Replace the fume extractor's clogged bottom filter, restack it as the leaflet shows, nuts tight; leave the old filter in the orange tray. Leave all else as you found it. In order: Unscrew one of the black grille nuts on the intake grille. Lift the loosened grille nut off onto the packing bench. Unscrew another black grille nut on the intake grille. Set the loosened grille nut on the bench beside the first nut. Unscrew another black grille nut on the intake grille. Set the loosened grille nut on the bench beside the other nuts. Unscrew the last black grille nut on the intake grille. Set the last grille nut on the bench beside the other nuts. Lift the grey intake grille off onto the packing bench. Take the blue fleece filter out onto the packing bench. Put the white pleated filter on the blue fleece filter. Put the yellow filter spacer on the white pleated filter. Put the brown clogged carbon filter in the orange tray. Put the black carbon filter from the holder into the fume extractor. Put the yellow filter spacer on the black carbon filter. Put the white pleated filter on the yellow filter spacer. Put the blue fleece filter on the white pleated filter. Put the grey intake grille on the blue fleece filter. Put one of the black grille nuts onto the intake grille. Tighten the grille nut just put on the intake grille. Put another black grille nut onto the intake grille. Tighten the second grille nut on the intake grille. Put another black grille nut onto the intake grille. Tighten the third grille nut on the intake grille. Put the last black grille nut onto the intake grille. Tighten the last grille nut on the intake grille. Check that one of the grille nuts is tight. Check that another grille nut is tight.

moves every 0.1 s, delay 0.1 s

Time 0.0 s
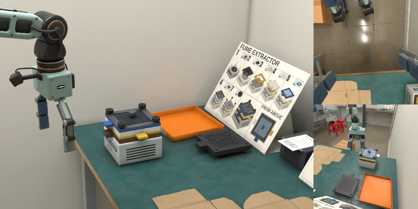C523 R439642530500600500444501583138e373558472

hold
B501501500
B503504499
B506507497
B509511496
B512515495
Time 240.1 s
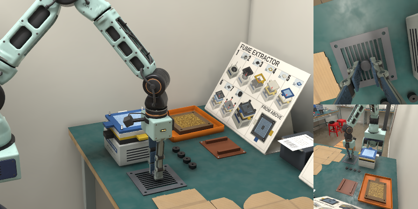C523 R500694583500600500460500592025e438561595

R500496500
R500490500
R500475500e487490502
R500460500
R500450501
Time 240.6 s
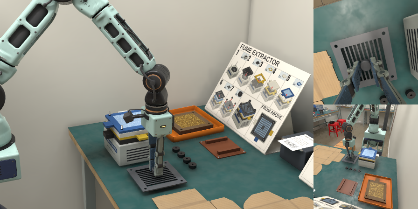C523 R500689583500600501460500592025e435559595

R499447502
R495447509
R491450518500499501500
R485462531
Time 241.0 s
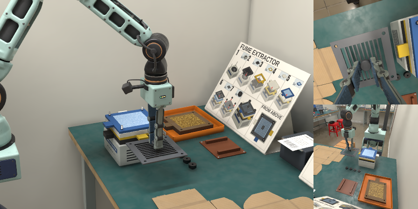C523 R499666585501600501460500592025e423550592

R481474542
R478484548
R477491550
R477496549e484498511
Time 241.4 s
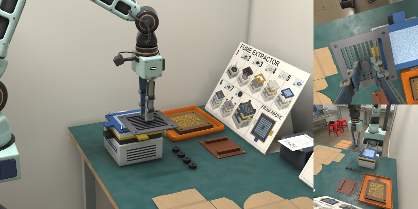C523 R491653602500600500459500591025e412545592

R477499549
R482507539
R488514526
R494514513
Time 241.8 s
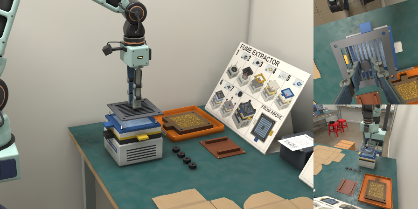C523 R482653622500600500459501591025e407545597

R498509504
hold
R501500499
hold
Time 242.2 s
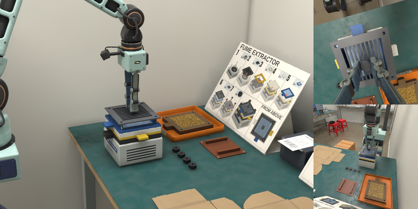C523 R480658625500600500459500591025e407546599

hold
R500500500
R500501500
R500503500
R500504500
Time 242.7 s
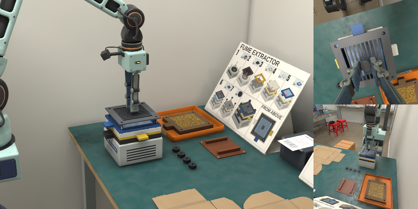C523 R481658625500600500459500591025e408546599

R500505500
R500505500
R500506500
R500506499
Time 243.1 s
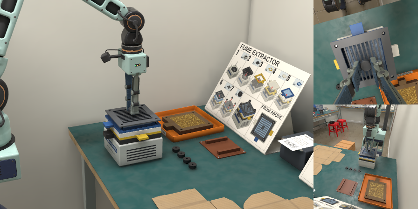C523 R481660625500600500459500591025e408546600

R500505499
R500505500
hold
R500501500
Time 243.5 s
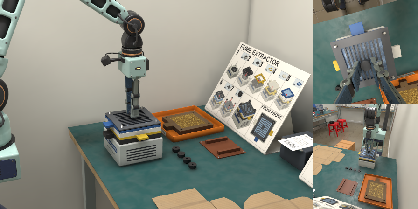C523 R481663625500600500459500591025e409547601

hold
hold
R500501500500500500521
hold
hold
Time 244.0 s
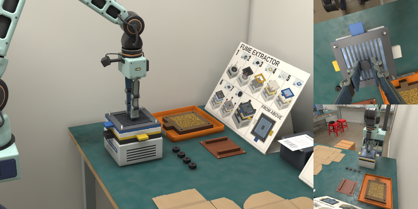C523 R481663625500600500459500591027e409547601

hold
R500497500
R500489500
R501482499500498500500
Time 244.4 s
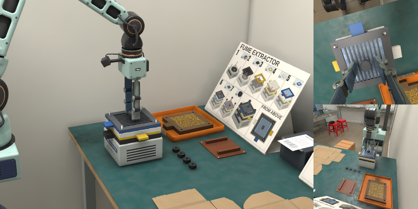C523 R481663625500600500459500591046e409547601

R509478495500492500500
R520479490500485500500
R534489484500476500500
R546501478500469500500
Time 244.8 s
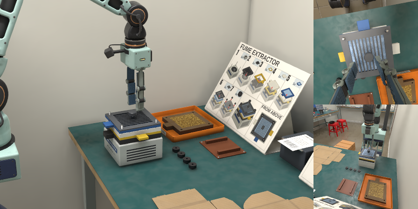C523 R485654623500600500449500586046e409546598

R551509475500466500500
R550512475500465499500
R549513476500466499500
R549517477500465499500
